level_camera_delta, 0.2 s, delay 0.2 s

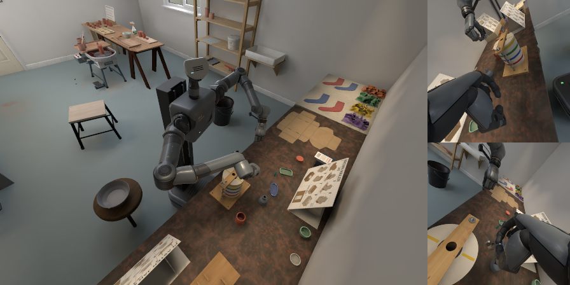R 238 870 578, 3 100 7, 74 -7 67, 0, tips 17 37 107, 24 52 109, 6 45 65, -13 42 58. L 347 921 922, 1 100 -1, 15 0 99, 7, tips 18 -30 108, 25 -63 109, 6 -44 75, -13 -40 66. Base. Camera 1859, 3 72 69, 100 -4 0

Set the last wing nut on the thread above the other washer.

R502483584501481500500t501503498i500496498m500500500r500500500 L500499500500500500501t499501500i500500500m500500500r500500500 B500500500
